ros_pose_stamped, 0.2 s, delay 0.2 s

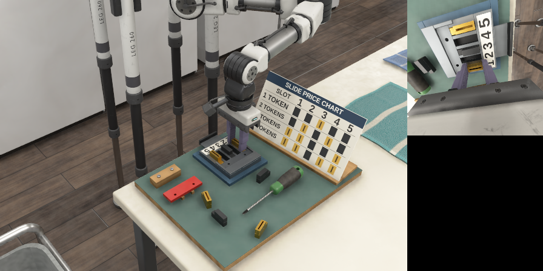R 645 -103 52, 1 -1 -100, -99 -14 -1, 33. Camera 1483 -721 915, -66 41 -63, 52 85 0
pose: {position: {x: 0.6452, y: -0.1029, z: 0.0521}, orientation: {x: -0.757, y: 0.654, z: -0.006, w: 0.000}}
gripper: {position: 0.0326}

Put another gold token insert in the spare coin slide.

pose: {position: {x: 0.6452, y: -0.1030, z: 0.0511}, orientation: {x: -0.757, y: 0.654, z: -0.006, w: 0.000}}
gripper: {position: 0.0455}
